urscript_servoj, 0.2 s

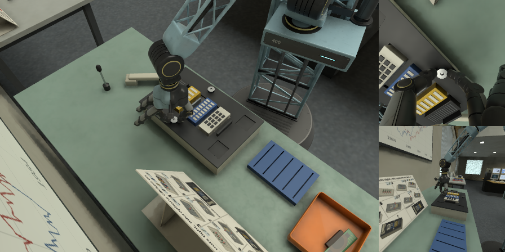R joints 7 36 -21 104 18 43 24, 669 -246 103, 1 1 -100, 49 -87 0, 22, tips 0 -23 177, 30 126 156, 0 22 180, -30 126 156. Torso joints 482. Base. Camera 1115 102 899, -46 -30 -84, -50 87 -3
servoj([0.1157, 0.6214, -0.3585, 1.8133, 0.3136, 0.7579, 0.4151])
rq_move(219)
set_thumb([0.000, -0.023, 0.177])
set_index([0.030, 0.126, 0.156])
set_middle([0.000, 0.022, 0.180])
set_ring([-0.030, 0.126, 0.156])
set_torso([0.482])
set_base([0.000, 0.000, 0.0000])

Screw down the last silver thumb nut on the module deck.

servoj([0.0279, 0.6450, -0.4737, 1.8128, 0.4003, 0.7773, 0.7926])
rq_move(242)
set_thumb([0.000, -0.021, 0.172])
set_index([0.030, 0.126, 0.155])
set_middle([0.000, 0.018, 0.176])
set_base([0.000, 0.000, -0.0003])
